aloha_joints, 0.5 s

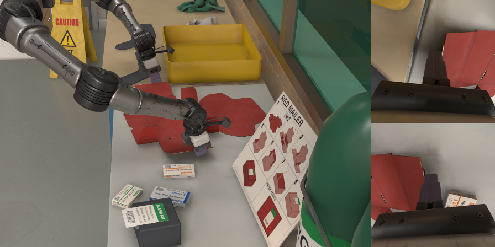R joints 69 50 -97 75 90 -48 8, 597 -352 845, 21 23 -95, 28 -95 -16, 0. L joints 60 47 -94 111 47 -63 85, 470 192 844, 29 -11 -95, 17 -97 16, 0. Torso joints 393. Camera 413 -1868 1827, 8 86 -50, 100 -8 1
[1.052, 0.823, -1.633, 1.931, 0.813, -1.098, 1.477, 0.00, 1.210, 0.868, -1.697, 1.309, 1.573, -0.832, 0.143, 0.00, 0.393]

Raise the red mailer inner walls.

[1.032, 0.868, -1.532, 1.998, 0.866, -0.862, 1.567, 0.01, 1.171, 0.908, -1.543, 1.352, 1.901, -0.903, 0.049, 0.00, 0.393]
